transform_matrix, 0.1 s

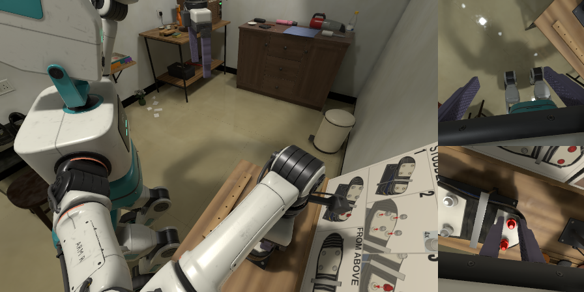R 426 -441 169, 0 0 -100, -68 -73 0, 28. L 433 81 387, 0 0 -100, 0 -100 0, 128. Base. Camera 251 -575 660, 25 67 -70, 93 -36 0
right matrix: 0.731 -0.682 0.001 0.426 -0.682 -0.731 0.003 -0.441 -0.001 -0.003 -1.000 0.169; gripper: 0.028
left matrix: 1.000 0.002 0.000 0.433 0.002 -1.000 -0.001 0.081 0.000 0.001 -1.000 0.387; gripper: 0.128
base: 0.000 0.000 0.000

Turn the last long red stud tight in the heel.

right matrix: 0.945 -0.326 0.000 0.426 -0.326 -0.945 0.003 -0.442 -0.001 -0.003 -1.000 0.169; gripper: 0.022
